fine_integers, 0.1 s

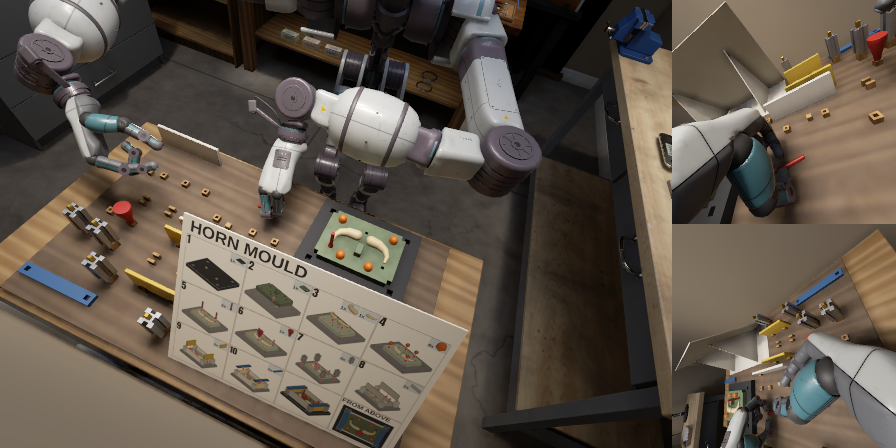R 695 -427 958, -8 98 -17, 76 -4 -65, 9, tips 22 37 153, 24 79 154, 8 54 93. L 662 -183 825, 5 -1 -100, -100 -2 -5, 9, tips 24 -37 133, 26 -79 135, 9 -54 93. Base. Camera 1135 -41 1494, -57 1 -82, -16 98 13
69453,-42712,95771,-15790,-8051,-5640,910,2157,3704,15337,2362,7871,15436,836,5436,9310,66241,-18334,82519,-22289,21775,-670,866,2413,-3748,13299,2632,-7871,13545,854,-5438,9337,0,0,0

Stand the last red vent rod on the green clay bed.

69467,-42707,95748,-15792,-8050,-5635,948,2168,3679,15342,2352,7916,15444,809,5427,9349,66268,-18218,82433,-22284,21782,-672,857,2403,-3758,13306,2632,-7829,13481,852,-5447,9378,9,4,3
